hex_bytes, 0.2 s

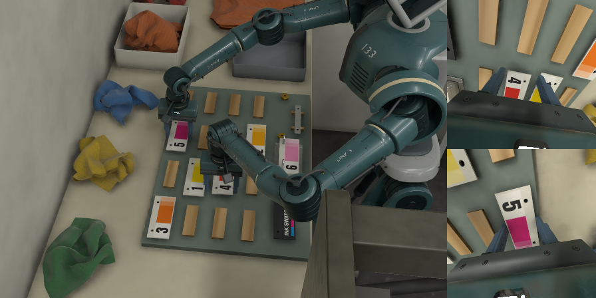R -114 1298 1304, -1 100 1, -100 -1 10, 57. L 15 1268 1064, 0 100 -1, -100 0 7, 66. Base. Camera 1334, 1 72 69, 100 -2 0

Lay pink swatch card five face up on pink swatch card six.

8087F37CA80080080086E800800800800800800665800800800
